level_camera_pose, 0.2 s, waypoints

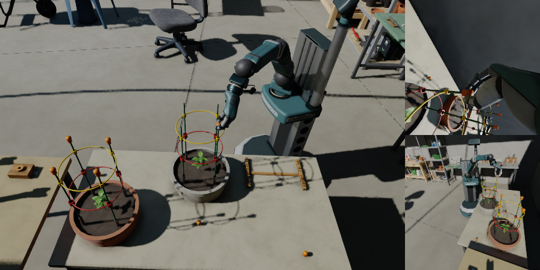R 79 784 832, -50 87 1, -2 0 -100, 12, tips 14 33 125, 25 59 126, 7 60 125. Base. Camera 1911, 1 71 70, 100 -2 0
R520696458450587501498500400012t500500500i500500500m500500500 B500500500

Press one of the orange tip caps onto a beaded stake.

R520697458450587500498499400000t503514496i498492497m499493497
